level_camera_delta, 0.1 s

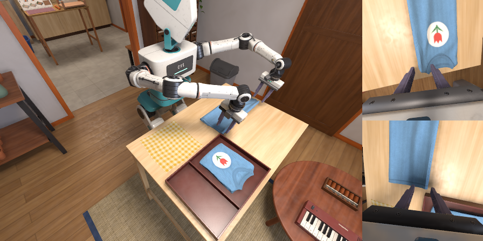R 237 688 616, -12 98 13, 67 18 -72, 54. L 522 687 880, -12 99 12, -67 -17 72, 54. Base. Camera 1504, 0 72 70, 100 -1 0

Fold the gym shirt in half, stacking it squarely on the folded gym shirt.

R500498500500500500500 L500498500500500500500 B500500500
